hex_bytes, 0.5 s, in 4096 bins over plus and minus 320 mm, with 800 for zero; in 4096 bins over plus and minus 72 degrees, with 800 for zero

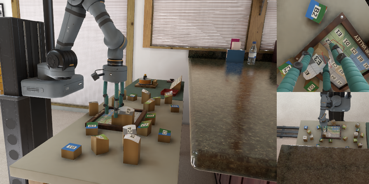R -92 292 858, -1 100 0, -97 -1 23, 52. Base. Camera 361, 1 23 97, 100 -4 0

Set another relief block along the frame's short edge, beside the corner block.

80080080280A7FE8017A0800800800
